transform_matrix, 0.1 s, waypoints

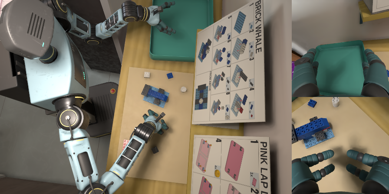R 396 -285 89, 41 27 -87, 49 -87 -4, 24, tips 19 -20 109, 19 20 109, -19 21 109, -19 -21 109. L 577 154 277, 88 -7 -47, -22 -93 -28, 112, tips 19 66 131, 19 -66 131, -19 -66 131, -19 66 131. Base. Camera 308 -390 1147, 5 22 -97, 96 -27 -1
right matrix: 0.771 0.487 0.411 0.396 0.407 -0.873 0.270 -0.285 0.491 -0.041 -0.870 0.089; gripper: 0.024; thumb: 0.019 -0.020 0.109; index: 0.019 0.020 0.109; middle: -0.019 0.021 0.109; ring: -0.019 -0.021 0.109
left matrix: 0.420 -0.221 0.880 0.577 -0.352 -0.934 -0.066 0.154 0.837 -0.282 -0.470 0.277; gripper: 0.112; thumb: 0.019 0.066 0.131; index: 0.019 -0.066 0.131; middle: -0.019 -0.066 0.131; ring: -0.019 0.066 0.131
base: 0.000 0.000 0.000

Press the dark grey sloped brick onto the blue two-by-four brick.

right matrix: 0.804 0.407 0.433 0.392 0.346 -0.913 0.215 -0.322 0.483 -0.023 -0.875 0.083; middle: -0.019 0.020 0.109; ring: -0.019 -0.020 0.109
left matrix: 0.420 -0.220 0.880 0.577 -0.352 -0.934 -0.065 0.154 0.836 -0.282 -0.470 0.277
